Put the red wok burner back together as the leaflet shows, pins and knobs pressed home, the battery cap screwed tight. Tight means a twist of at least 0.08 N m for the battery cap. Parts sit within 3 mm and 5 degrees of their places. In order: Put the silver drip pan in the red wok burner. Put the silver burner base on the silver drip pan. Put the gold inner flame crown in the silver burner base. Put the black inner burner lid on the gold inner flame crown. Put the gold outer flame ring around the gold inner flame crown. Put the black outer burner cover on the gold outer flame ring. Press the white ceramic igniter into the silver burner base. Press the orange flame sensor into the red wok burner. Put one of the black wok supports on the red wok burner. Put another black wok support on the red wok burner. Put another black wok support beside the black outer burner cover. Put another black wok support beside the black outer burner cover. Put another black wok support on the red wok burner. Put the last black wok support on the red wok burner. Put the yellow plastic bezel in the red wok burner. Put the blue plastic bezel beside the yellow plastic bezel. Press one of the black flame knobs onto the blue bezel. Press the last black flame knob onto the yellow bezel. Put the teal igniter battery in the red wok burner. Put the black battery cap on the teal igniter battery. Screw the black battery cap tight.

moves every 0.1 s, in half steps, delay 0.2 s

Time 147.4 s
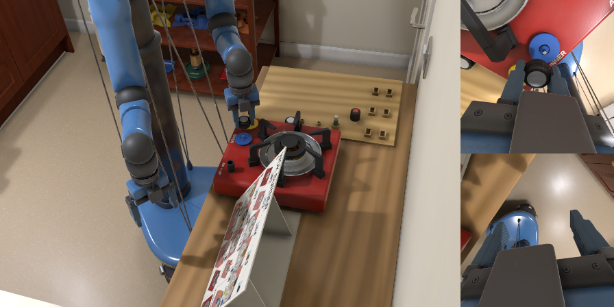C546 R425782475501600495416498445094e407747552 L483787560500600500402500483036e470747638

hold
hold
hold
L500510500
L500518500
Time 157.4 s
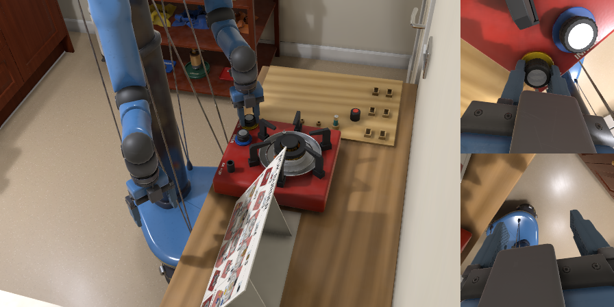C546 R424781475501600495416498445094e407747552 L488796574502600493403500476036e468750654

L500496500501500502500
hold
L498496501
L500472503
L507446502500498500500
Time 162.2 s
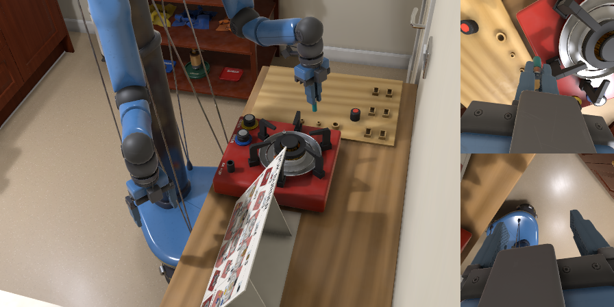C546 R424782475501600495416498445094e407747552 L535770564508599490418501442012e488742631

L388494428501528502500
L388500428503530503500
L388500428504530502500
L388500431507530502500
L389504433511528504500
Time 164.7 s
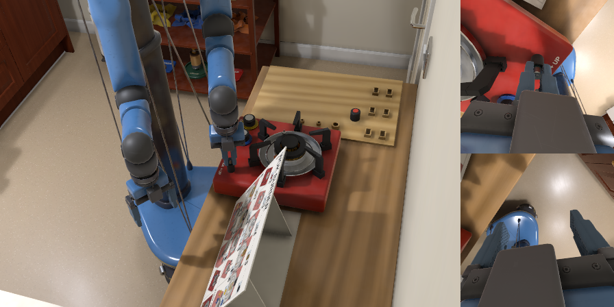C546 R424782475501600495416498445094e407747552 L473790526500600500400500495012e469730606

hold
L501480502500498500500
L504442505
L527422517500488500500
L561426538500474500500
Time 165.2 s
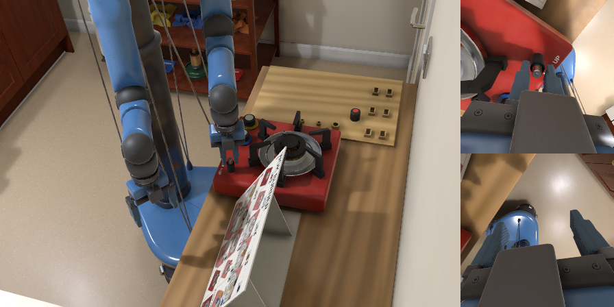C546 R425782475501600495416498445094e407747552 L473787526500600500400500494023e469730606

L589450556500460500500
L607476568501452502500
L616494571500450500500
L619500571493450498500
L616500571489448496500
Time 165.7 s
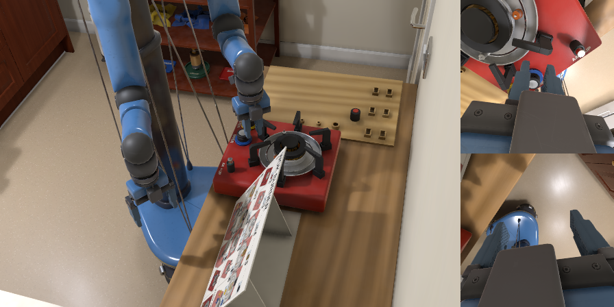C546 R425782475501600495416498445094e407747552 L494773539500600499407499463023e476735613

L613500570492448496500
L613500570496450498500
L616500571500450500500
L615506572504450502500
L613516573511450507500
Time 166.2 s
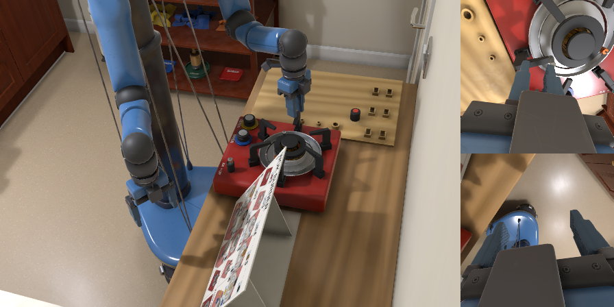C546 R424782475501600495416498445094e407747552 L526773558503600493435497424023e485741627

L609532571511450507500
L605546567505452503500
L600558563501456502500
L599564562500456500500
L588566555500460497500
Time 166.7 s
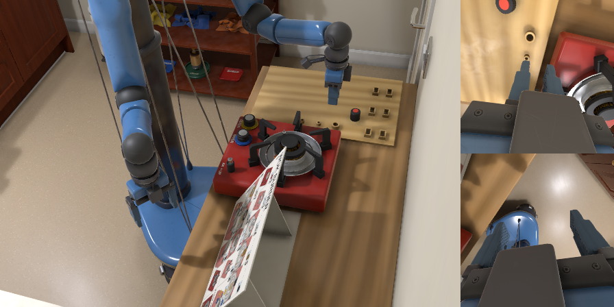C546 R425782475501600495416498445094e407747552 L556782577499600500477500403023e498738631

L568564543500470497500
L541548526500482497500
L518522509
hold
hold
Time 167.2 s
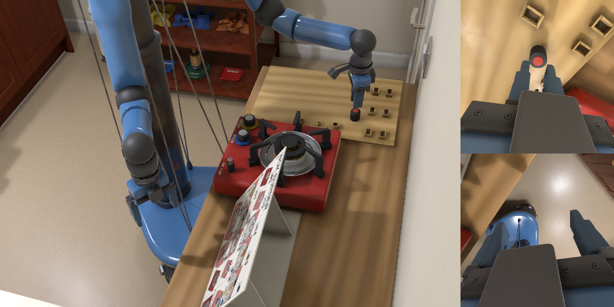C546 R425782475501600495416498445094e407747552 L574797589500600500505500400023e508735634

L499498498500500500500
hold
hold
L500500500500500500520
hold
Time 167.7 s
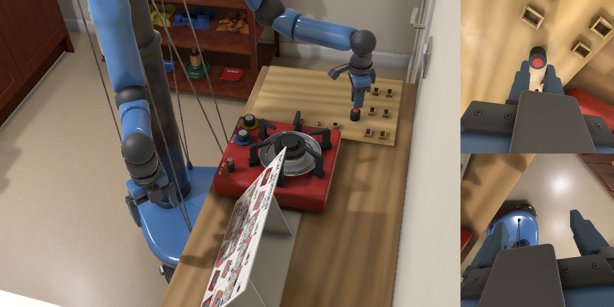C546 R424782475501600495416498445094e407747552 L574797589500600500505500400023e509734634

hold
hold
hold
hold
L500516500
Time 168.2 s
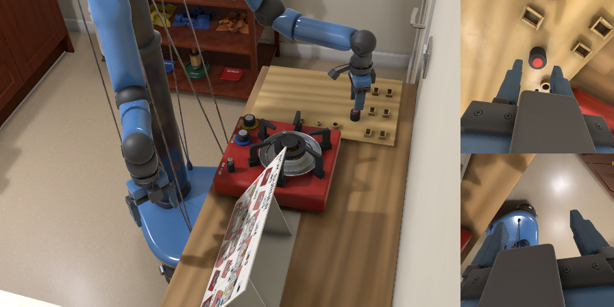C546 R425782475501600495416498445094e407747552 L574797589500600500505500400043e509734634

L499544498
L499556498
L499550498
L500534500
hold
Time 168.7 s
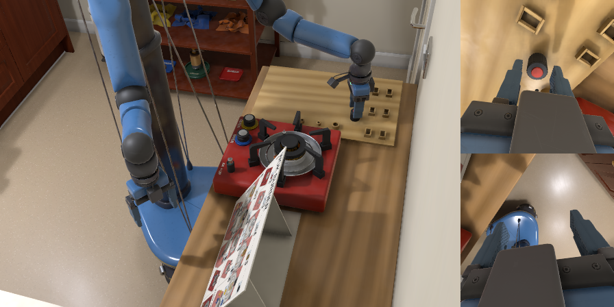C546 R425782475501600495416498445094e407747552 L574806589500600500505500400043e509734634

L500502500
L498500501
hold
L500500500500500500460
L500500500500500500460
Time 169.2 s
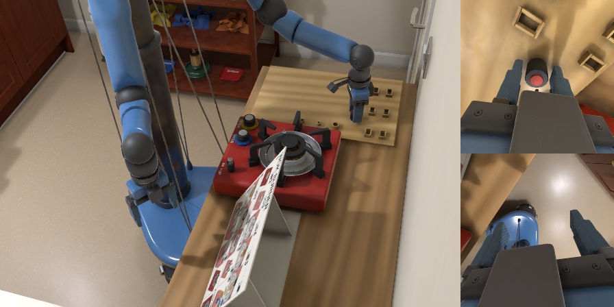C546 R425782475501600495416498445094e407747552 L574810589500600500505500400043e510733633

L500498500500500500460
hold
hold
L498500501500500500468
hold
hold
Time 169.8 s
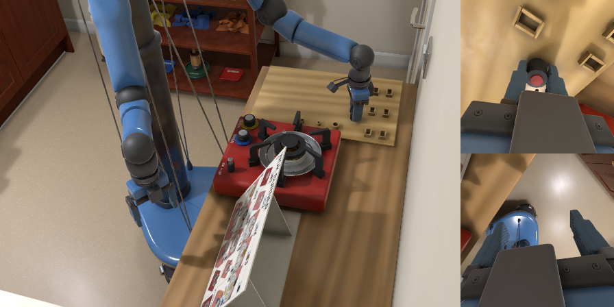C546 R425782475501600495416498445094e407747552 L574810589500600500505500400031e510733633

L489484493500496500500
L469458481500488500500
L444436466500480500500
L420426452500472500500
L408424443500466500500
L404424442498464501500
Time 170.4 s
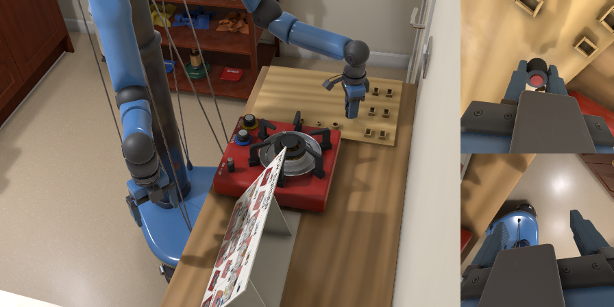C546 R425782475501600495416498445094e407747552 L568802585500600500513500401031e504736634

L404424442496464501500
L405426440493464498500
L406426437489464496500
L404428436485464497500
L399438432483462498500
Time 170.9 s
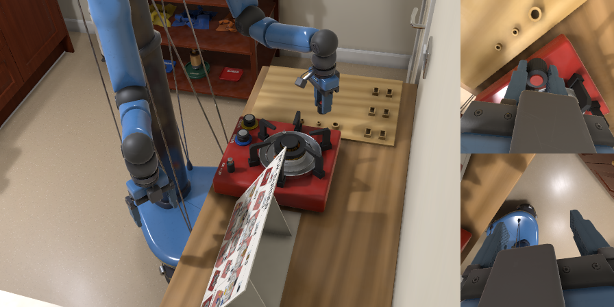C546 R425782475501600495416498445094e407747552 L542781569503600497545496411031e492741631

L392454430486460501500
L388472428489460506500
L387488430495460509500
L387500430502458512500
L386508433510458512500
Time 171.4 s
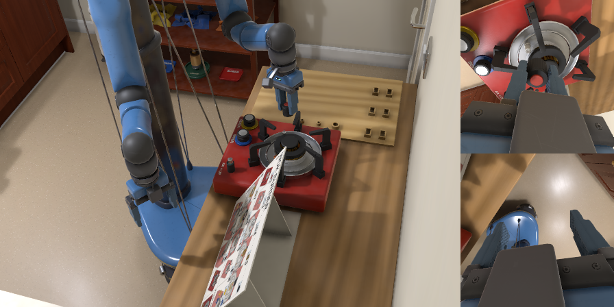C546 R424782475501600495416498445094e407747552 L514767550506599487574486434031e482741626

L387522434514458511500
L391542439515460509500
L409558448512466506500
L432564460505474503500
L460550476500484500500
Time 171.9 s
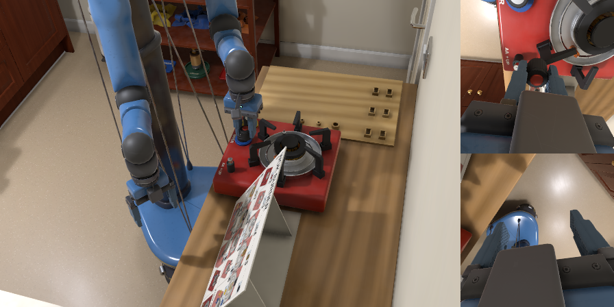C546 R425782475501600495416498445094e407747552 L483772532501600498594498467031e472733610

L485524491
hold
hold
hold
hold
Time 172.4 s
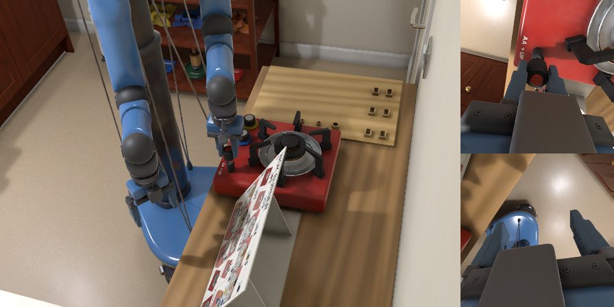C546 R425782475501600495416498445094e407747552 L472782526500600500598500479031e468730606

L500514500
L499528498
L502532499
L500530500
L501518502
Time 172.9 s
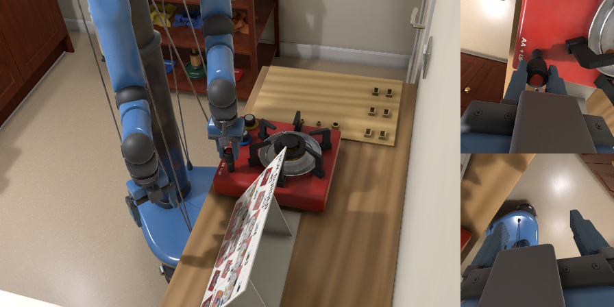C546 R424782475501600495416498445094e407747552 L473785526500600500598500479031e469730606

L500506500
hold
hold
L500502500500546500500
L500502500500592500500
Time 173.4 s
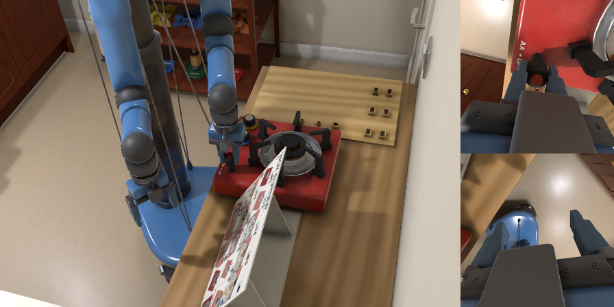C546 R424781475501600495416498445094e407747552 L473789526500600500598500479031e469729606

L500502500500608500500
L500502500498610501500
L500502500500612500500
L500502500500612500500
L500502500500612500500
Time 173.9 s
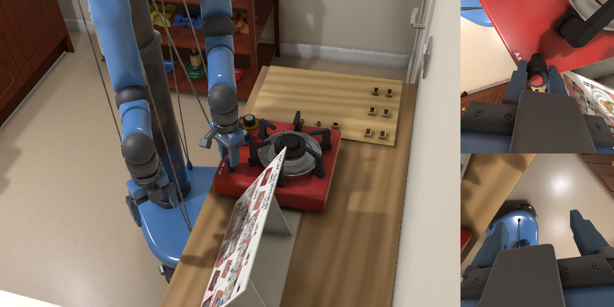C546 R425782475501600495416498445094e407747552 L473789526500600500566500425031e469730606

L498502501500610500500
L498502501500610500500
L498502501500610500500
L498502501500612500500
L498502501500612500500
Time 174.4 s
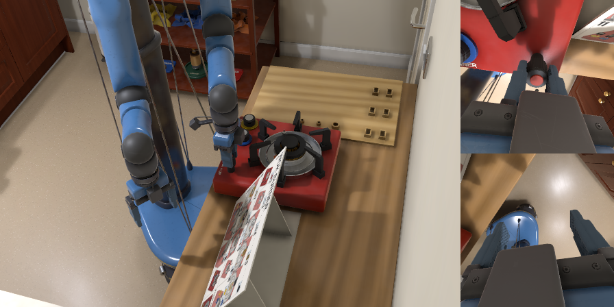C546 R425782475501600495416498445094e407747552 L473789526500600500458500409031e469730606

L498502501500610500500
L500502503500610500500
L500502503500612500500
L500502503500610500500
L500500503500610500500
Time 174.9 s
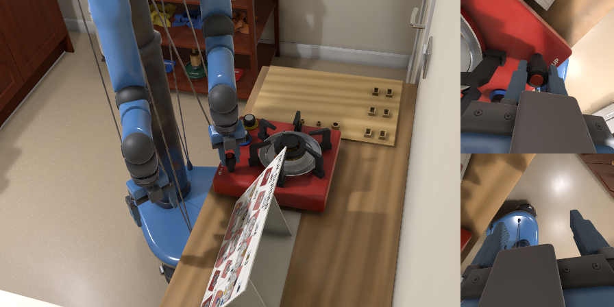C546 R425782475501600495416498445094e407747552 L473789526500600500400500490031e469730606

L501500502500610500500
L501500502500610500500
L501500502500610500500
L501500502500610500500
L501500502500608500500
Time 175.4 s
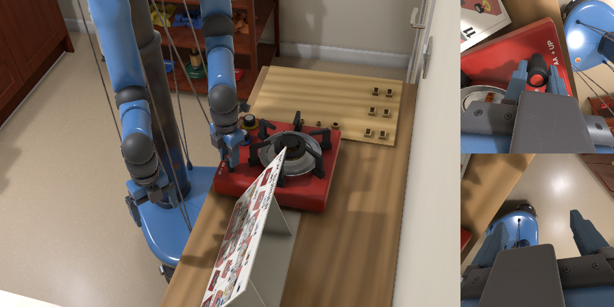C546 R424782475501600495416498445094e407747552 L473789526500600500442500581031e469730606

L501500502500610500500
L501500502500610500500
L501500502500610500500
L501500502500610500500
L500500500500610500500
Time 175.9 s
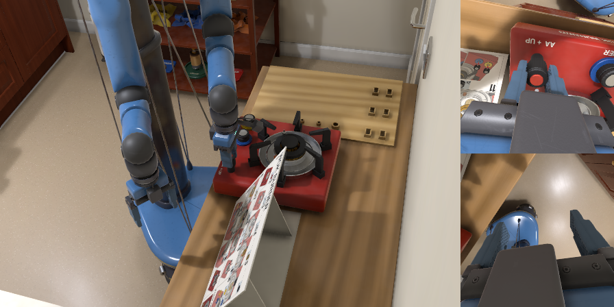C546 R424782475501600495416498445094e407747552 L473789526500600500541500591031e469730606

L500500500500602500500
L500500500500562500500
L500500500500522500500
hold
hold
